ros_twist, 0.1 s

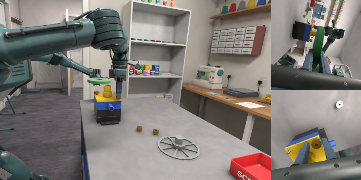R 497 -38 129, -1 -1 -100, -30 -95 1, 36. L 505 303 140, -15 -99 1, 1 1 100, 16. Base. Camera 203 -714 323, 48 85 -22, 88 -48 6

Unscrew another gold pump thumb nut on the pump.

right_twist: {linear: {x: 0.000, y: 0.000, z: 0.000}, angular: {x: -0.01, y: -0.01, z: -2.15}}
right_gripper: {position: 0.036}
left_twist: {linear: {x: 0.000, y: 0.000, z: 0.000}, angular: {x: 0.00, y: 0.00, z: 0.00}}
left_gripper: {position: 0.013}
cmd_vel: {linear: {x: 0.000, y: 0.000}, angular: {z: 0.00}}
